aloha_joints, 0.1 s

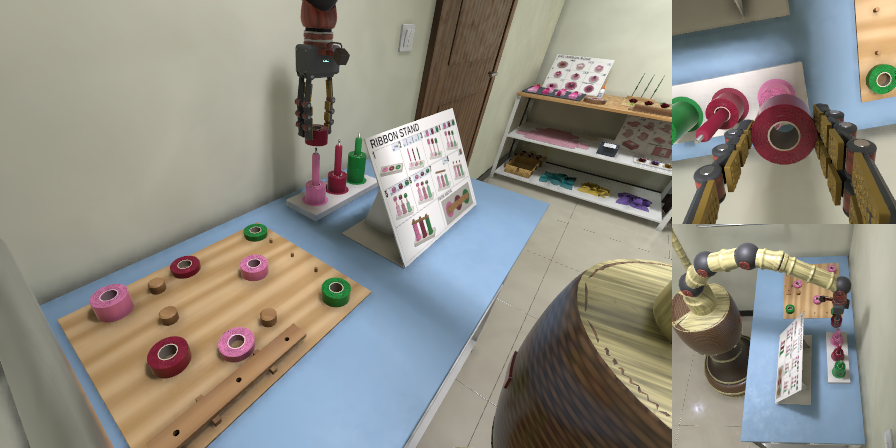R joints 17 40 19 54 0 67 -3, 760 -214 1021, 0 1 -100, 25 97 1, 56. Torso joints 244. Base. Camera 288 416 1262, 44 -70 -55, -83 -56 5
[0.290, 0.699, 0.334, 0.934, 0.007, 1.174, -0.044, 0.42, 0.244, 0.000, 0.000, 0.000]

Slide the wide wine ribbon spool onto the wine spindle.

[0.355, 0.765, 0.287, 0.858, 0.001, 1.229, -0.106, 0.35, 0.244, 0.000, 0.000, 0.000]
